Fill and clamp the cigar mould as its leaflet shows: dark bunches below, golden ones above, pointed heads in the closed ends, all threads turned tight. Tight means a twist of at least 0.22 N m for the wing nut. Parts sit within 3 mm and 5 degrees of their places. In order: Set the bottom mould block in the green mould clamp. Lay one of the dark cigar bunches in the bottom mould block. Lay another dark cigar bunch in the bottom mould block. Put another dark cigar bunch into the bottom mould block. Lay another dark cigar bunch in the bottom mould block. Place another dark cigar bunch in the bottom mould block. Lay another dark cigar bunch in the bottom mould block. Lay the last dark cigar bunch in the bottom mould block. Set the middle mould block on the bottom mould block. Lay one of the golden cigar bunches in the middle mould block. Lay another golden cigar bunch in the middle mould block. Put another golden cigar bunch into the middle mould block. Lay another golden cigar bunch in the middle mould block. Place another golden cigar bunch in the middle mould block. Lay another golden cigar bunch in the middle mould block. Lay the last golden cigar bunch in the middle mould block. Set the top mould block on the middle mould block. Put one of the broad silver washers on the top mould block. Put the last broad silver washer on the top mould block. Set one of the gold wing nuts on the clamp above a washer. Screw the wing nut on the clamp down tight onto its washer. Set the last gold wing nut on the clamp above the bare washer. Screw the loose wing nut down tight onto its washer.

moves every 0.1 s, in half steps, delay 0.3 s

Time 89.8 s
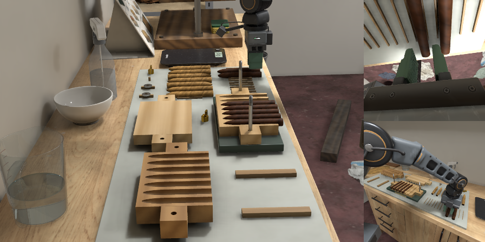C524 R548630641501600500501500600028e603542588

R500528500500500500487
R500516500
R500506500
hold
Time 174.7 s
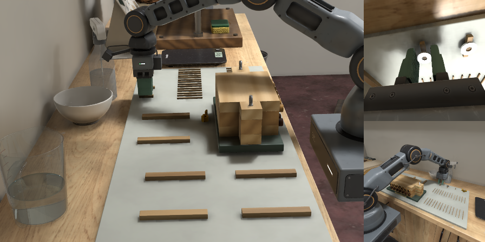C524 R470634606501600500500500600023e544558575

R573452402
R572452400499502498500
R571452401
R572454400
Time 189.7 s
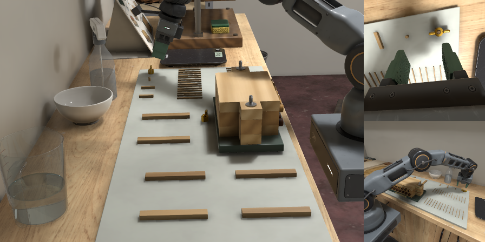C524 R475623653466594499499501600056e556560595

R496516505
R498506501
hold
hold
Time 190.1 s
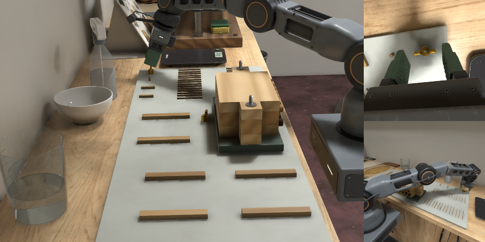C524 R470630659462592499499501600056e551579601

hold
R499514498
R497528499500502500500
R497532499500504500500
R500524500500504500478
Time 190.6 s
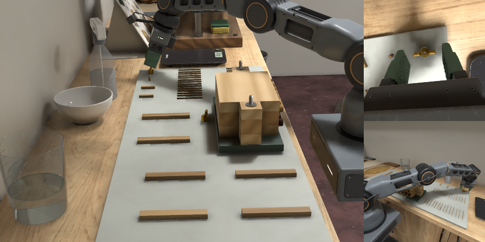C524 R470630659462592499500501600056e551579601

R500512500
hold
hold
R500500500
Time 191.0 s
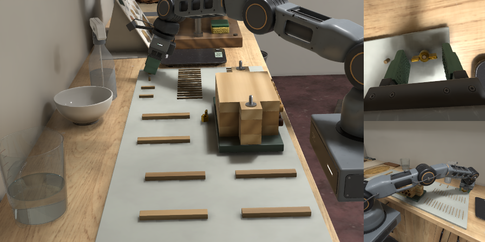C524 R469636659462592500502501600056e551580601

hold
R500496500
R500480500500500500492
R503464496500498500500
R518462477502492499500
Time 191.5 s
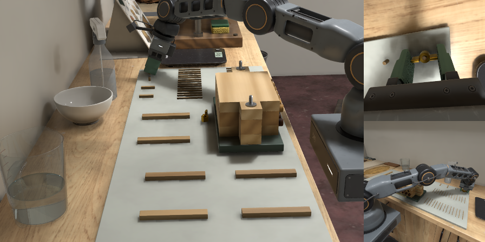C524 R469636659462592500502501600041e550580601

R534470458501484497500
R549472441501478497500
R563466425500472496500
R577460409500466496500
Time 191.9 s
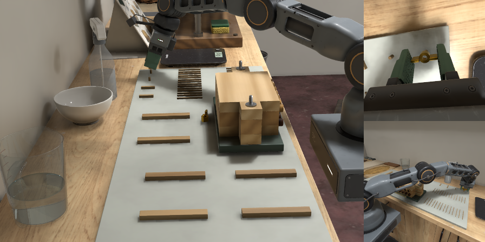C524 R471631657462592500499500600041e552574600

R585454398500462496500
R584456396500462496500
R582458397498462496500
R582458397498460496500
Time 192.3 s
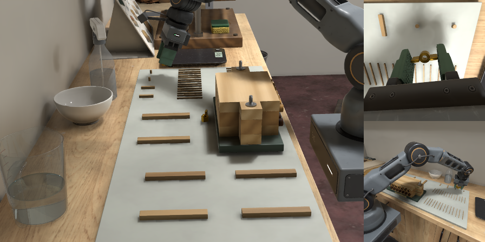C524 R483624642464593493480500598041e561550591

R585456398498460496500
R585456398497460499500
R583458399496462500500
R583458399496462500500
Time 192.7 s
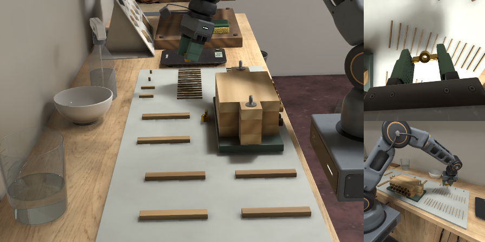C524 R500615621469594485455500589041e574533578

R580462403496462502500
R574466408496464502500
R561478426496472502500
R544492446496480502500
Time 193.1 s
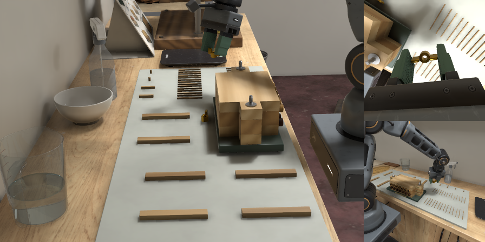C524 R518606601474593475433501574041e590523563

R523504470496488500500
R506510490
hold
hold
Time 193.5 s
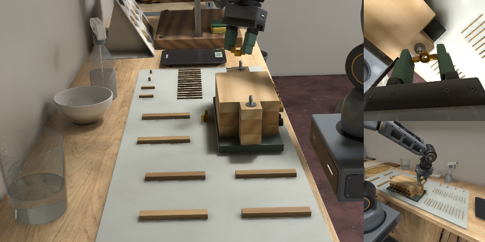C524 R531602585478592469419500559041e603520552

hold
R500500500
hold
R502502499
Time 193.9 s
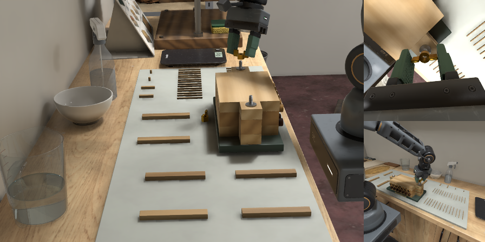C524 R532603584479592467418501557041e603520552

R501504497
R499506498
R499508498
R500510500
R500510500
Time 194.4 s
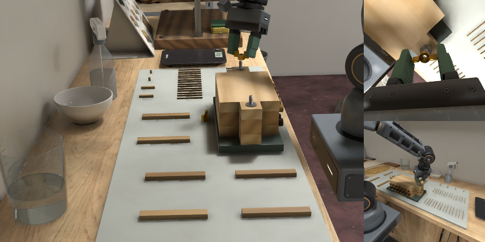C524 R532603583479592467418501557041e603520552

R500516500
R500500500
hold
hold
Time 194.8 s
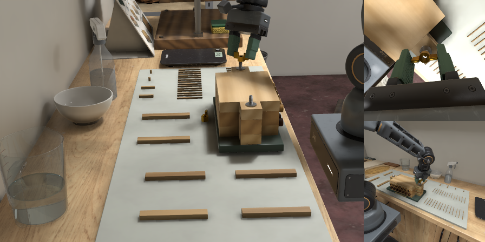C524 R532604583478592467418501557041e603520552

hold
hold
hold
hold
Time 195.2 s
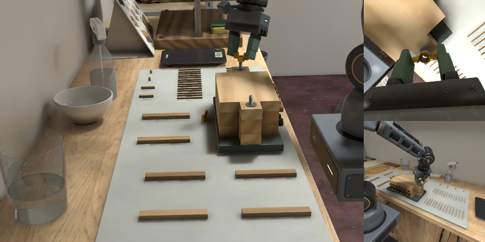C524 R532604583479592467418501557041e603520552

R500506500
R500510500
R501514502
R501512502
R503510501
R503510501
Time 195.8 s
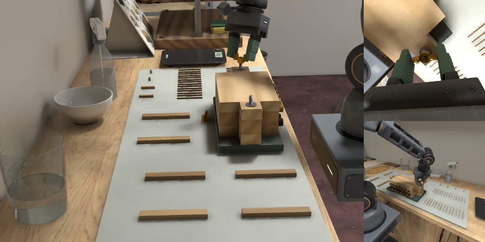C524 R532606583479592467418501557041e602520552

hold
hold
hold
R503502501500516500500
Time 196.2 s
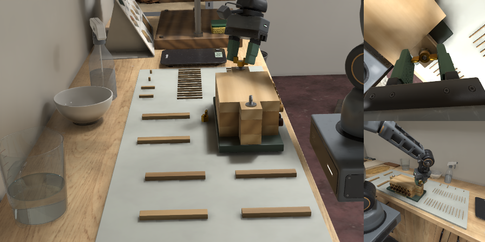C524 R532608583479592467418501557041e601520553

R503502501500532500500
R503502501500540500500
R503502501502540499500
R503502501500540500500
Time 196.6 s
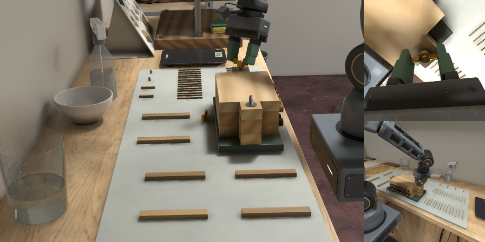C524 R532608583476592469422501563041e602520553

R503504501500542500500
R503504501500540500500
R503504501499538498513
R503504501499526498500
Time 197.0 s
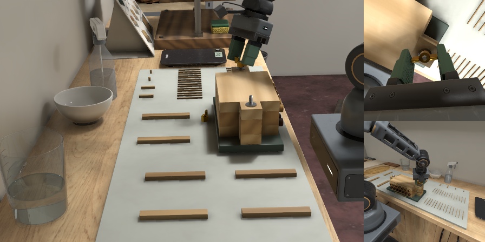C524 R532608583468592477443501582041e606520549

hold
hold
hold
hold
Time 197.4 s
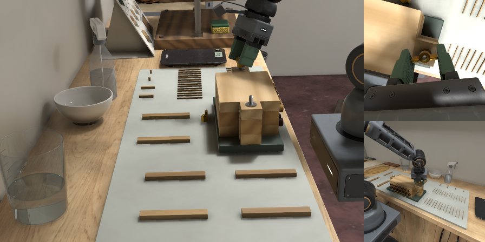C524 R531608583464592485462501593041e609520547

R499498498501500497500
R494498496506500486500
R487496496511500474500
R480496497515500468500
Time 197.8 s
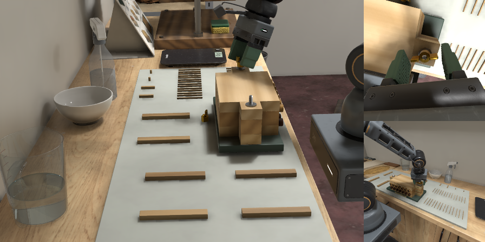C524 R532608583465592485462501593054e609520547

R480494497514500466500
R480494497514500466500
R479494499513500469500
R471496517510500479500
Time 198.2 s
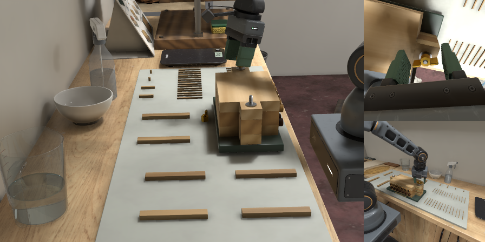C524 R529607583482598493462500593054e606520549

R466500535
R475502544500502500500
R493500544498504501500
R521500541500504500500
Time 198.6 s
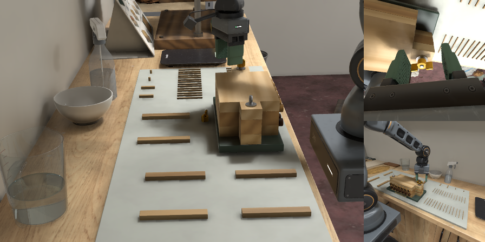C524 R524606584501600500462500593054e596521553

R542500537500504500500
R557500527
R565500516500504500500
R556500496
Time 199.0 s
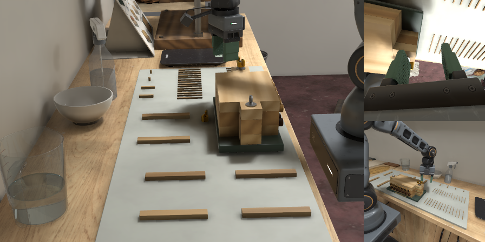C524 R524607593501600500465501594055e592522557

R540500477502504499500
R513500464
R492500457499504498500
R464500460
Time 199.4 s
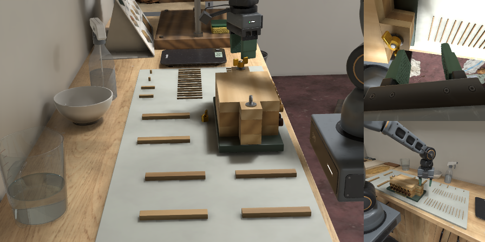C524 R535607595500600500467500594054e600521554

R446500469500504500500
R436500485
R443502502498504501500
R459502521498504501500
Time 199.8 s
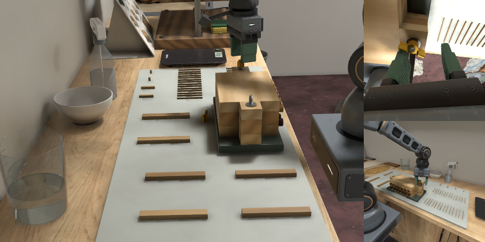C524 R532607588501600500469500595054e602520552

R481500532500504500500
R509500540501504502500
R533500542501504502500
R554500531
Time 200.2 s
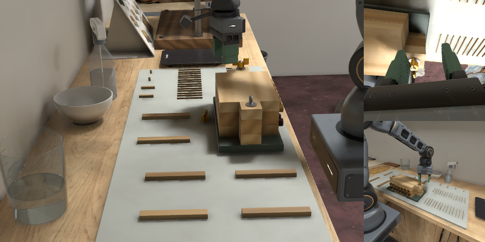C524 R522607589501600500472501596055e593522555

R565500518500502500500
R563500499500504500500
R547500483
R524500468501504497500
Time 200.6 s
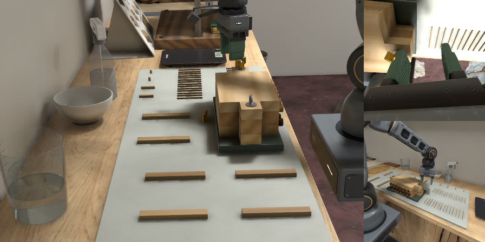C524 R529607596500600500475500597054e595521556

R500500462
R474500462499502498500
R451500467500504500500
R436500481
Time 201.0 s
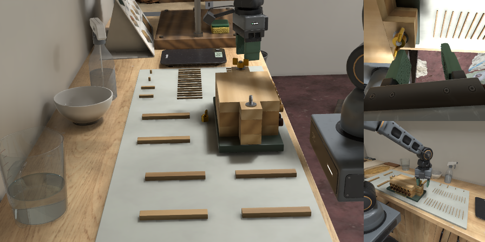C524 R537607592500600500478500598053e603520551

R436502499498504501500
R453502517498504501500
R471500531
R499500537500504500500
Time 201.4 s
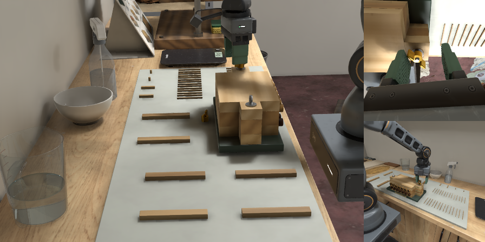C524 R528607587501600501480500598054e599521553

R523500540
R549500534500504500500
R562500520501504502500
R566500502
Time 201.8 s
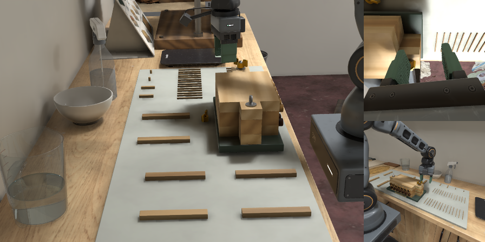C524 R524607592501600500483501599055e592522556

R557500484502502499500
R535500471501504497500
R510500463499504498500
R483500462499502498500
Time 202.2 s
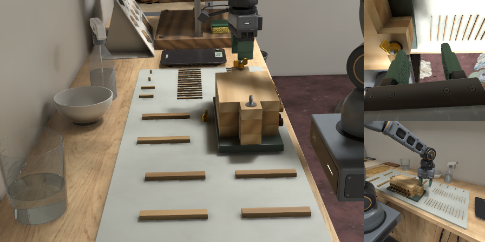C524 R536607595500600500485500599054e599521554

R460500466500502500500
R441502481500504500500
R433500496498504501500
R442502514498504501500
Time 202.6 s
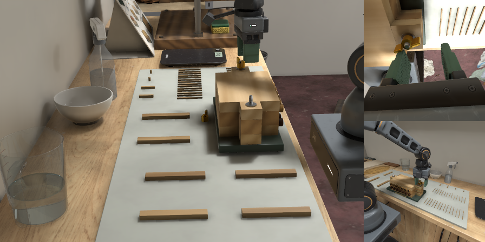C524 R536607589501600500488500599054e604520551

R462500526500504500500
R489500535500504500500
R513500538500504500500
R540500534501504502500
